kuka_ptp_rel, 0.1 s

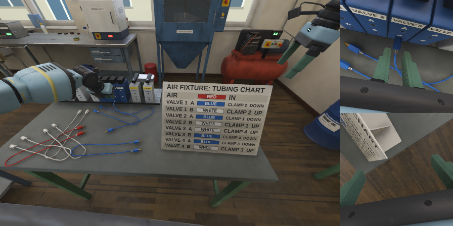R joints 132 35 -93 44 105 -104 -60, 621 -363 1190, 6 17 -98, 95 -30 0, 110. L joints 116 44 -110 66 85 -48 29, 705 395 953, 51 2 -86, 3 -100 0, 19. Torso joints 451. Base. Head 5 44. Camera 169 7 1370, 72 6 -69, 9 -100 0

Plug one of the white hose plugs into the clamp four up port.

L: PTP_REL {A1 0.04, A2 2.39, A3 0.92, A4 -0.17, A5 1.33, A6 -0.64, A7 -2.75}
L: GRIP(6.3)
